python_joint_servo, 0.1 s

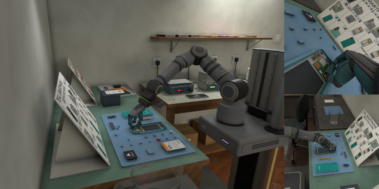R joints 72 52 66 109 -72 22 22, 534 -98 9, 3 1 -100, 98 17 4, 0, tips 15 33 90, 16 42 92, 5 36 58. Torso joints 522. Base. Camera 804 749 452, -32 -90 -30, -94 33 1
arm.servo_j([1.262, 0.902, 1.149, 1.908, -1.256, 0.376, 0.382])
arm.gripper.move(0.000)
arm.move_thumb(0.015, 0.033, 0.090)
arm.move_index(0.016, 0.042, 0.092)
arm.move_middle(0.005, 0.036, 0.058)
torso.move(0.522)
base.move(0.000, 0.000, 0.000)

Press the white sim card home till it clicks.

arm.servo_j([1.254, 0.895, 1.139, 1.908, -1.263, 0.370, 0.401])
arm.move_thumb(0.015, 0.034, 0.089)
arm.move_index(0.017, 0.040, 0.090)
